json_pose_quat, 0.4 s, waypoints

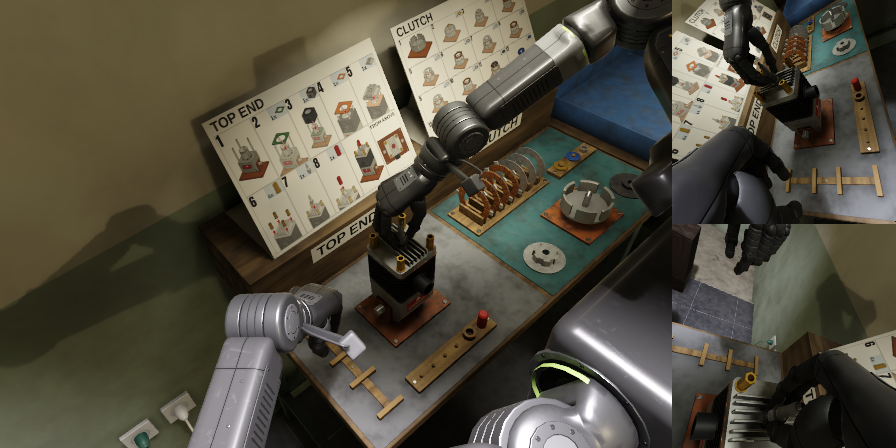R 423 4 1085, 0 0 -100, 43 91 0, 13, tips 15 32 124, 23 59 125, 6 61 126, -10 43 56, -22 42 51. L 337 238 1092, 0 0 -100, -50 87 0, 13, tips 15 -27 124, 15 -67 125, 7 -44 74, -10 -40 66, -22 -39 59. Base. Camera -42 435 1787, 58 -37 -72, -62 -78 -10
{"right": {"position": [0.423, 0.004, 1.085], "rotation": [0.000, -0.218, -0.976, 0.002], "gripper": 0.013, "thumb": [0.015, 0.032, 0.124], "index": [0.023, 0.059, 0.125], "middle": [0.006, 0.061, 0.126], "ring": [-0.010, 0.043, 0.056], "little": [-0.022, 0.042, 0.051]}, "left": {"position": [0.337, 0.238, 1.092], "rotation": [0.000, -0.259, 0.966, -0.001], "gripper": 0.013, "thumb": [0.015, -0.027, 0.124], "index": [0.015, -0.067, 0.125], "middle": [0.007, -0.044, 0.074], "ring": [-0.010, -0.040, 0.066], "little": [-0.022, -0.039, 0.059]}, "base": [0.000, 0.000, 0.000]}

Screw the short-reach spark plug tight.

{"right": {"position": [0.425, 0.005, 1.086], "rotation": [-0.002, -0.318, -0.948, 0.000], "gripper": 0.000, "thumb": [0.017, 0.060, 0.113], "index": [0.021, 0.049, 0.121], "middle": [0.005, 0.046, 0.118], "ring": [-0.010, 0.044, 0.055], "little": [-0.021, 0.042, 0.051]}, "left": {"position": [0.338, 0.238, 1.092], "thumb": [0.015, -0.028, 0.124], "index": [0.015, -0.066, 0.125], "middle": [0.006, -0.044, 0.074], "little": [-0.021, -0.040, 0.058]}}
